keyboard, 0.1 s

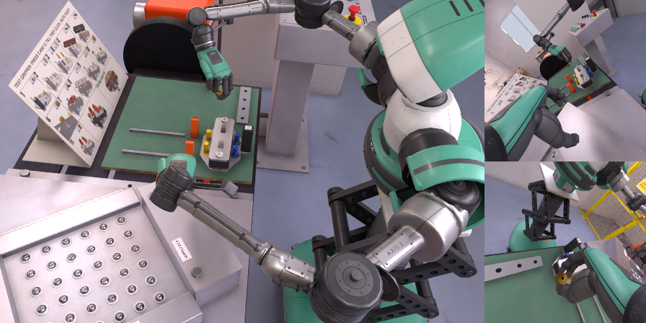R -6 828 1051, -1 100 1, 62 1 -79, 17, tips 15 28 124, 24 61 125, 6 57 125, -10 43 56, -22 42 51. L -67 772 637, -1 98 21, 2 21 -98, 67, tips 15 -6 125, 24 -88 126, 6 -88 125, -10 -40 66, -21 -39 59. Base. Camera 951, 5 73 68, 100 -7 0

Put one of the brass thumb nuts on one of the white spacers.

R> d4 f1 s11 q6 x15
